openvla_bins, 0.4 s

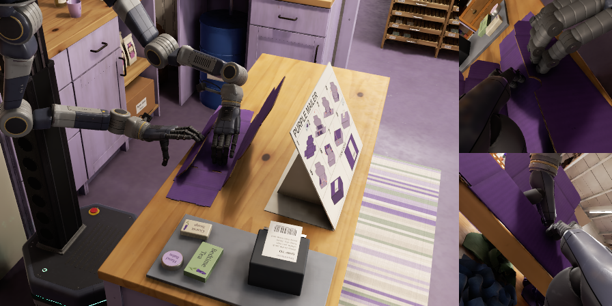R -139 5 1564, 59 80 10, 73 -49 -48, 96, tips 15 -36 106, 20 130 107, 3 132 107, -12 131 104, -31 125 83. L -19 -9 1568, 4 83 56, 24 -55 80, 96, tips 15 37 106, 21 -130 107, 2 -132 107, -13 -131 104, -30 -124 85. Base. Camera 1810, 4 -81 -59

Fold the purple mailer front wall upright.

128 139 135 130 126 130 255 128 128 128 129 127 129 128 127 129 128 128 128 128 128 128 128 128 128 128 128 128 255 128 128 129 128 128 128 129 130 129 128 128 128 128 128 128 128 128 128
